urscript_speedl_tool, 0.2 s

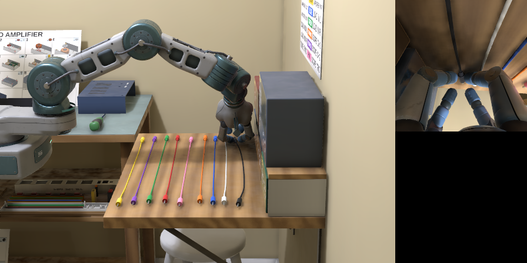R 104 579 1905, 5 80 60, -73 -38 57, 27, tips 0 -22 157, 21 0 156, 0 24 158, -24 0 158. Base. Camera 604, 0 29 96, 100 2 0

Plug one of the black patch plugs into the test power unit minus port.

speedl(in_tool([0.000, 0.000, 0.000, 0.00, 0.00, 0.00]), a=5)
rq_move(230)
set_thumb([0.000, 0.031, -0.007])
set_index([-0.040, 0.000, -0.012])
set_middle([0.000, -0.034, -0.017])
set_ring([0.035, 0.000, -0.017])
set_base([0.000, 0.000, 0.00])
